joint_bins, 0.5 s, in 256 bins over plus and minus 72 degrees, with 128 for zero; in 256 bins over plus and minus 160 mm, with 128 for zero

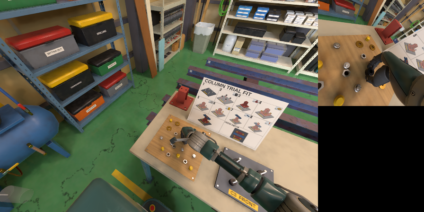R joints 48 23 -84 97 21 -58 52, 484 89 882, 0 0 -100, 85 53 0, 21, tips 15 28 124, 23 63 125, 6 64 124, -10 40 60, -21 40 55. Torso joints 840. Base. Head 32 48. Camera 121 39 1560, 57 35 -75, 52 -85 0

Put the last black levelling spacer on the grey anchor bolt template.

132 132 128 136 132 124 129 18 128 128 128 128 128 128 128 128 128 128 128 127 128 129 126 128 128 128 128 128 128
